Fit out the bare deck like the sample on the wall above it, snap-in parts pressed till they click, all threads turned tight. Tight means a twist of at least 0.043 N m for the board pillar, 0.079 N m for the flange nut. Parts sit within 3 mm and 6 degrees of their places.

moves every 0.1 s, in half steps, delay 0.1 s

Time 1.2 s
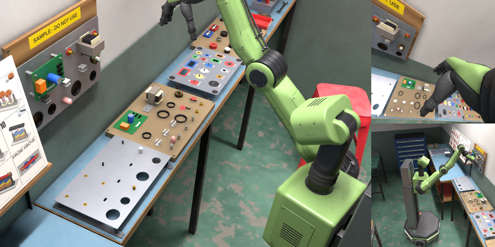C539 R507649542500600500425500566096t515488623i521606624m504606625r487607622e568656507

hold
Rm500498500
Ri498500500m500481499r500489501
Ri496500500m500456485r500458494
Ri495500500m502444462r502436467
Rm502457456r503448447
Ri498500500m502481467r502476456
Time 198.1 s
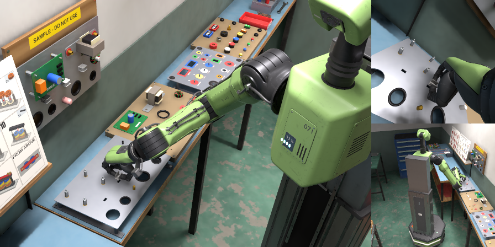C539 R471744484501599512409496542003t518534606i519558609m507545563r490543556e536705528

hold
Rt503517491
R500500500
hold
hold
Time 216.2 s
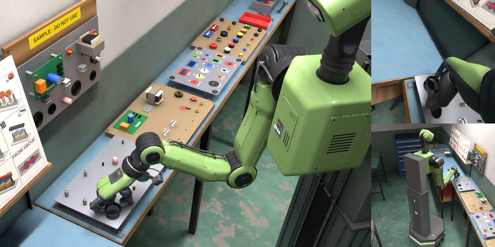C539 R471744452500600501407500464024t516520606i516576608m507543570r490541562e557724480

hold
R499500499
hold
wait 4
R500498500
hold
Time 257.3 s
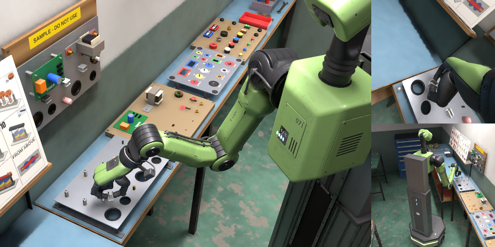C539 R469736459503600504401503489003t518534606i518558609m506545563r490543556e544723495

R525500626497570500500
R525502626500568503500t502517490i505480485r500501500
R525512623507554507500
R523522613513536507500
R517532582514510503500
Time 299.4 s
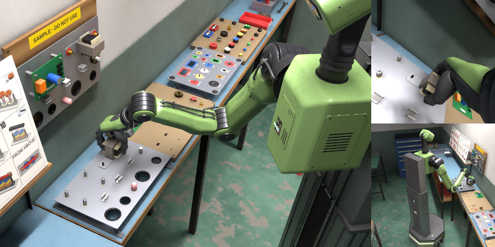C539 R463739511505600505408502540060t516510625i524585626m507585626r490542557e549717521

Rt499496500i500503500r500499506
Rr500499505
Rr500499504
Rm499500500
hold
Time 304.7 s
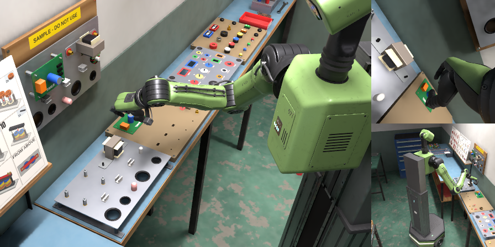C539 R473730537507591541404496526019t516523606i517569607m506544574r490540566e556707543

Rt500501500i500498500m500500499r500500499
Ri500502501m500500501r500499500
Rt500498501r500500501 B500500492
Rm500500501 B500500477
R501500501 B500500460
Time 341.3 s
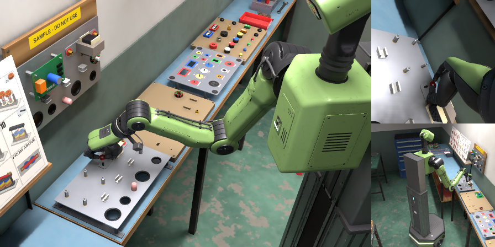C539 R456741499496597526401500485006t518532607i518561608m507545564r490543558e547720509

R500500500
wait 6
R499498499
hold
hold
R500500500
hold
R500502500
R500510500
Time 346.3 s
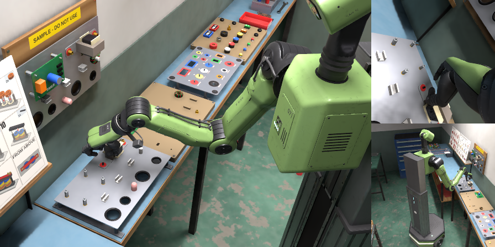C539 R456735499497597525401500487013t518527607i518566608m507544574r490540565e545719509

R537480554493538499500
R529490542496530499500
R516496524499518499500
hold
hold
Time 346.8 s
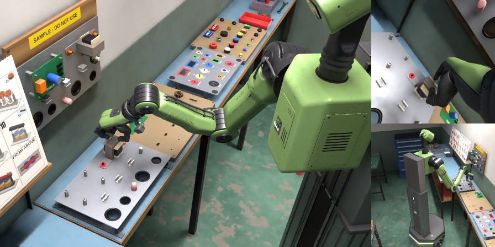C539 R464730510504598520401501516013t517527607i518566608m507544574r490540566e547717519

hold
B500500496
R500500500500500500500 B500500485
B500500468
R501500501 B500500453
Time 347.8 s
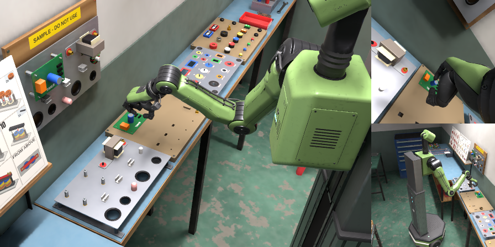C539 R484730544509598518409501541013t517527607i518566608m507544574r490540566e564717530

B500500452
B500500466
B500500481
R499500499
hold
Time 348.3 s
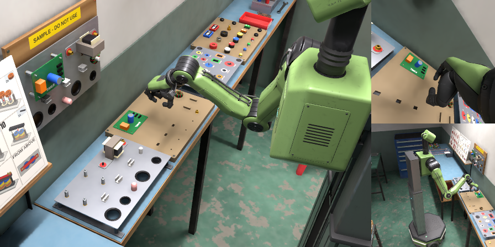C539 R497730559512598517415501553013t517527607i518566608m507544574r490540566e577717535

hold
hold
R500498500
hold
hold
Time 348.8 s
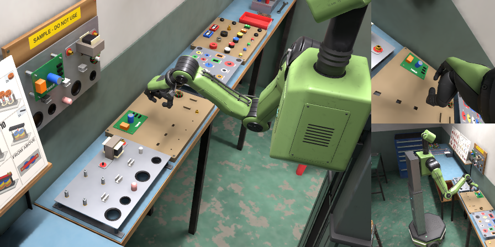C539 R497730558512598517415501553013t517527607i518566608m507544574r490540566e577717535

hold
R516500510499512501500
R533500521494528503500
R550500532493542504500
R562500539494552506500
R570500543496558507500
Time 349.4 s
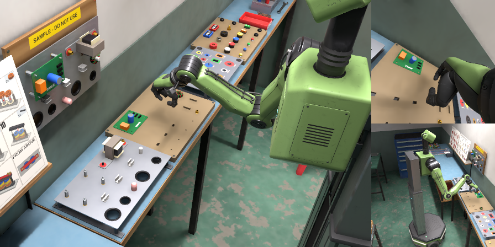C539 R503730562512599511427501568013t517527607i518566608m507544574r490540566e581715540

R572502546499562507500
R572504546500564508500
R574512545503562508500
R567540541503550500500
R554566536500536494500
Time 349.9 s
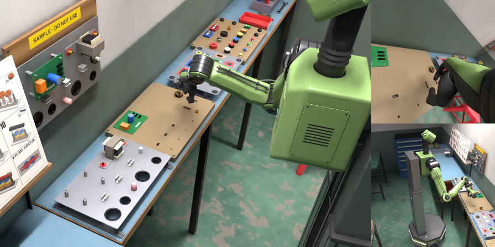C539 R522731574509600504476498597013t517527607i518566608m507544574r490540566e594709551

R538564527499524493500
R524546515497512494500
R510524507499506496500
hold
R500500500500500500500
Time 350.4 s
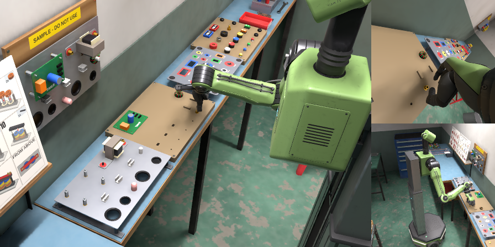C539 R532745580514599501496500600013t517527607i518566608m507544574r490540566e600709551

hold
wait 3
R499510496500488500500
R497520494500478500500
R499524496500478500500
R499524496500480500500
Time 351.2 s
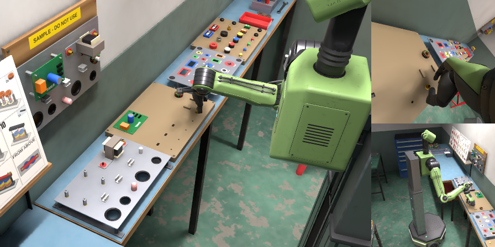C539 R532747579514599502488500599013t517527607i518566608m507544574r490540566e602709550

R499522496500482500500
R499518499500486500500
R500510500
hold
hold
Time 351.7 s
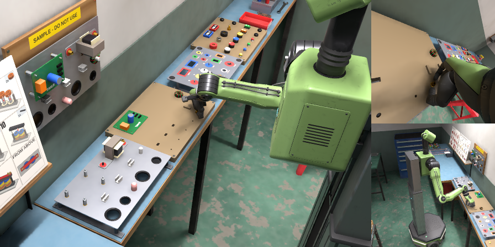C539 R532752579514599504474500597013t517527607i518566608m507544574r490540566e606709549

R499500499t500504500i500496500
Rt500505500i500495500
Ri500495500
Ri501495500
Ri501495500
Rt501502500i501495500
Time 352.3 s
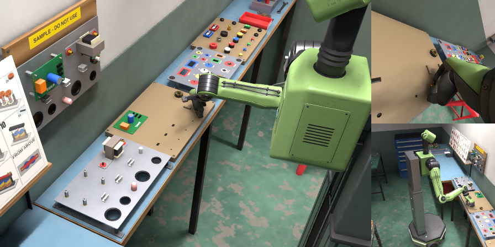C539 R532752579514599503474500597005t517532607i518561608m507544574r490540566e606709549

Rt500503500i500495500
Rt500504500i500495500
Rt500500499i500498499
Rt501502498i501497498m500500498r500500498
Ri501497497m500500497r500500497
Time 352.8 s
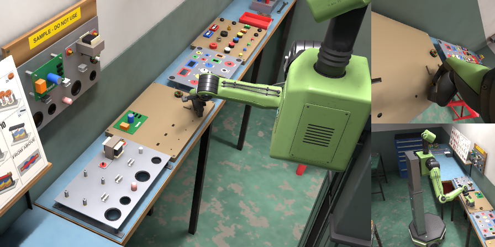C539 R531752579514599504474500597002t517533607i518557609m507544574r490540566e606709549

Rt501504498i501496498m500500497
Rt500503498m500500497r500500497
hold
Rm500500497r500501498
R500500500
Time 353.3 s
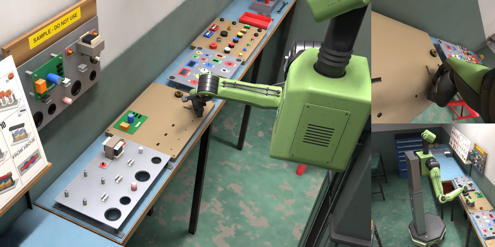C539 R532752579514599503474500597002t518533606i519557609m507544570r490540561e606709549

R500492500500504500500
R499484499500508500500
R489478489
R476476473494494500500
R454476449493474499500
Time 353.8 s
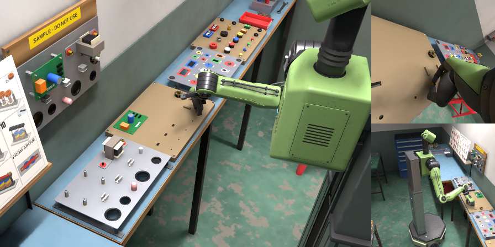C539 R531749578514599503478501598002t518534606i519557609m507544567r490541560e604709549

R433476428490454499500
R422476414490444501500
R417476410492442503500
R416476409493442504500
R416476406494442506500
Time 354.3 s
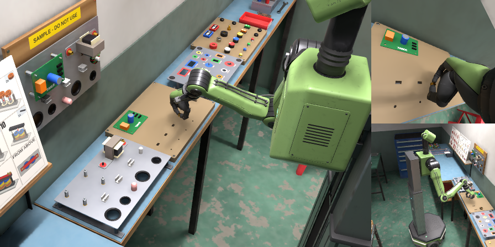C539 R513743559513599500441508580002t518534606i519557609m507544567r490541560e592717538

R417476404497440506500
R419476406500442506500t499502500r500500499
R417476407501442507500
R417476407504442507500
R420476407507444507500
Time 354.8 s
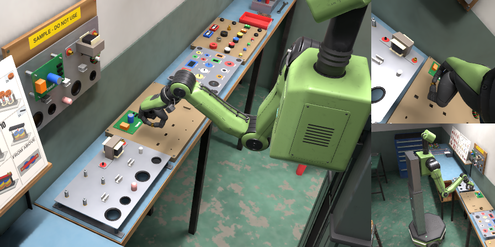C539 R490736534507600504407505537001t517534606i519556608m507544567r490541560e573722517

R427478414507448507500
R446482432507458507500
R463488452506472506500
R481494476503486503500
R494498492
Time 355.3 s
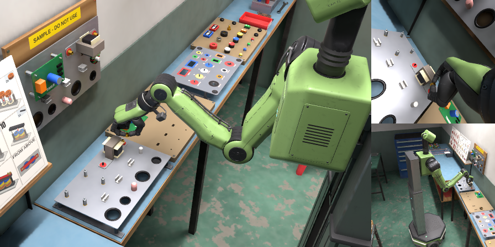C539 R472731515498599512400499495001t517534606i519556608m507544567r490541560e558719500

hold
hold
R501500499500500500500 B500500501
B500500511
B500500528
R499500499 B500500542
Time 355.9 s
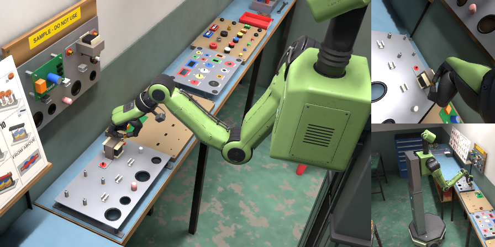C539 R471730513498599512400499492001t517534606i519556608m507544567r490541560e557719499

R497500497 B500500545
B500500535
B500500517
R503500503
hold
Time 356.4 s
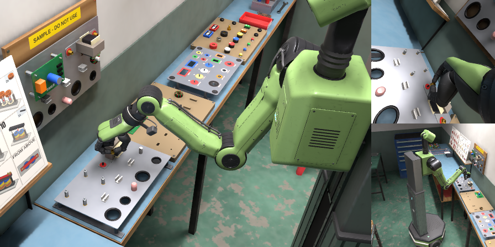C539 R464730495496599512402499479001t517534606i519556608m507544567r490541560e551719493

hold
hold
hold
R482502507501500499500
R465508513
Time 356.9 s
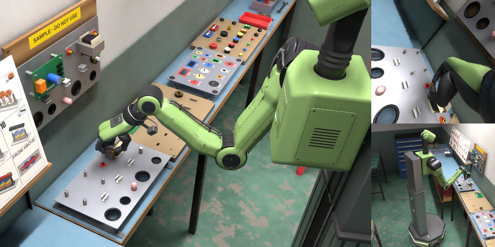C539 R464730496496599512402499479001t517534606i519556608m507544567r490541560e552719493

R463530512503502500500
R472552509
R483552506501502499500
R492538503
R496520501
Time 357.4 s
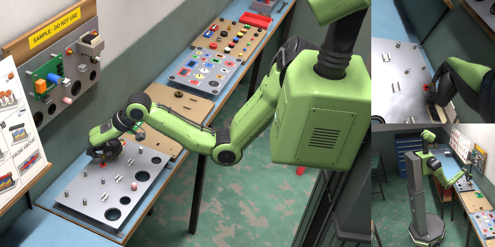C539 R457739498498599514402501480001t517534606i519556608m507544567r490541560e549717495

hold
hold
hold
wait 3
R500502500497504500500
R499504499494508500500
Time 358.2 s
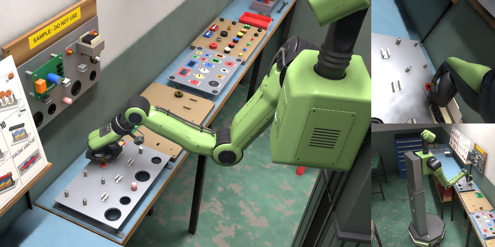C539 R456742499498599514402500480001t517534606i519556608m507544567r490541560e549718496

R497506500493508499500
R499506501494508497500
R499506501
R500508500499502501500
R500510500
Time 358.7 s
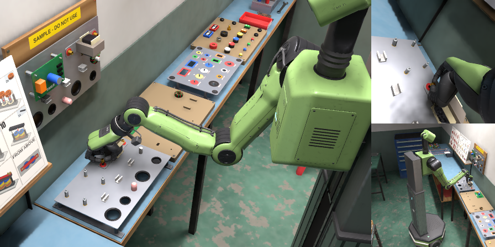C539 R456744499500600509401501487001t517534606i519556608m507544567r490541560e549718496

R500510500500500500500
hold
hold
hold
R500504500
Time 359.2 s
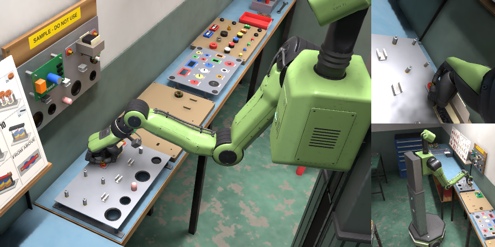C539 R456745498499600509401500487001t517534607i519556608m507544567r490541560e549718496

R500506500
R500506500
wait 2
Rt500502499i500499499
R500502500t500500501i500499500
Rt500498500i500501500
Rt500496500i500503500
Rt500495500i500505500
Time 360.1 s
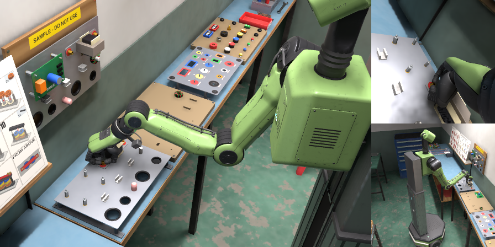C539 R456746498499600509401500487002t517533607i519556608m507544567r490541560e550718496

Rt500493501i499510500m500500502r500500502
Rt500498500i499507500m500500504r500499504
Rm500500505r500499505
Ri499501500m500500504
Rr500500503
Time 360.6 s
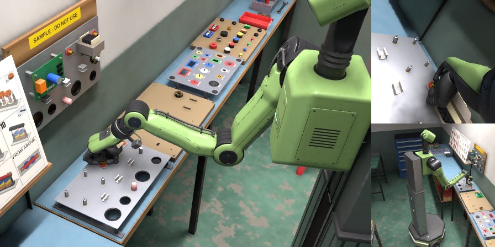C539 R456746498499600509401500487012t517527607i518565608m507544571r490540563e550718496

Rm499500502
hold
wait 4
R500484500
R500458500
R501440499
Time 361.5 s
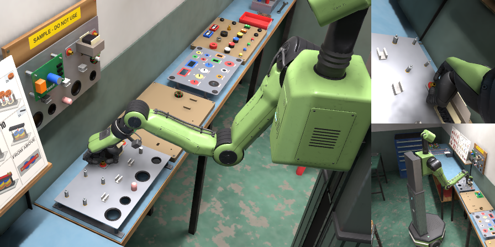C539 R456745499499600509401500487011t517528607i517565608m506544574r490540566e550718496

R501440499
R500456500
hold
R500496500
hold
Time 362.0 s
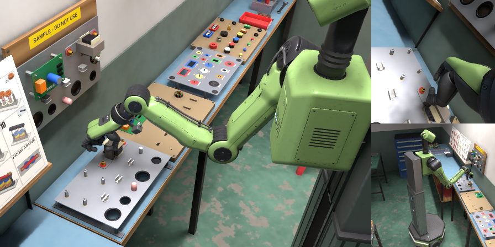C539 R456733499499600509401500487011t517528607i517565608m506544574r490540566e545716496

hold
Rt500500501i499501502
Rt501494509i498509511
Rt501479517i497524517
Rt500469516i497532514
Rt498468508i500527506
Ri501517498
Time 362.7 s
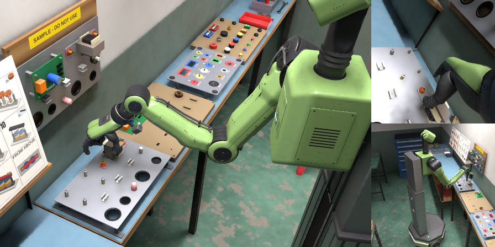C539 R456733499499600509401500487051t518504625i514595626m506544574r490540566e545716496

Rt498489498
hold
Ri500504499
hold
R500490500t499509501i500492500
R501470501t499512501i500489501
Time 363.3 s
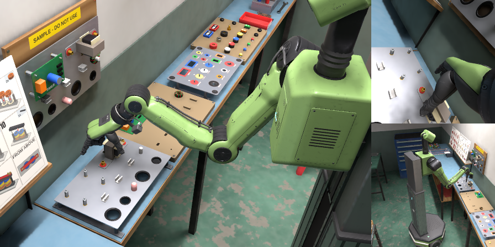C539 R456733499499600509401500487071t515488623i515605624m506544574r490540566e545716496

R507464513500504500500t500515501i500487501
R519478530501510499500t500512500i500487500
R527494544501514499500t500513500i500487500
R530498547501516499500t500513500i500488500
R530500547501516499500t500513500i500488500
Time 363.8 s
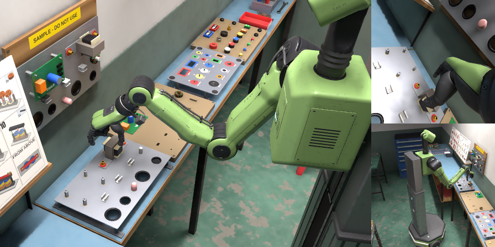C539 R460727504500600510400501494043t515507624i515585625m506544574r490540566e546716500

R529500545503516500500t500511500i500488500
R529500545503516500500t500509500i500488500
R530500547503516497500t500508500i500488500
R530498547503516497500t500509500i500495500
R530498547504516499500t500509500i500495500
